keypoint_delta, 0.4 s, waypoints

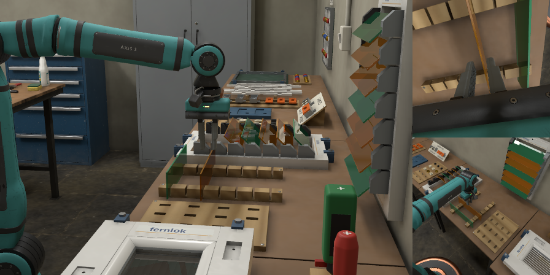R 2 369 1306, 0 100 0, -99 0 15, 20. Base. Camera 483, 0 26 97, 100 1 0

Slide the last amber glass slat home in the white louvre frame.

R500554500 B500500500
